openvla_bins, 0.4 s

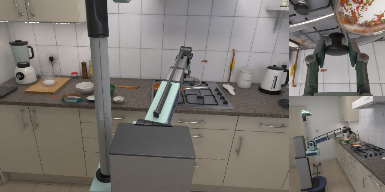R 296 -156 1528, 14 55 82, -96 -13 25, 40. Base. Camera 692, 2 -91 -41

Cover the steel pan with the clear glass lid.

56 124 133 127 112 122 1 128 128 128
